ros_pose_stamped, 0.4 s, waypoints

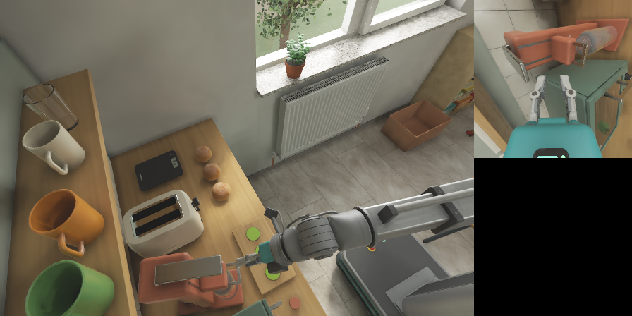R 270 842 1286, 24 75 -62, -19 -59 -79, 22. Camera 140 868 1921, 54 -18 -82, -43 -90 -8
pose: {position: {x: 0.2702, y: 0.8417, z: 1.2857}, orientation: {x: -0.888, y: 0.138, z: -0.066, w: 0.434}}
gripper: {position: 0.0217}

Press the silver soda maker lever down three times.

pose: {position: {x: 0.2701, y: 0.8416, z: 1.3426}, orientation: {x: -0.892, y: 0.138, z: -0.065, w: 0.425}}
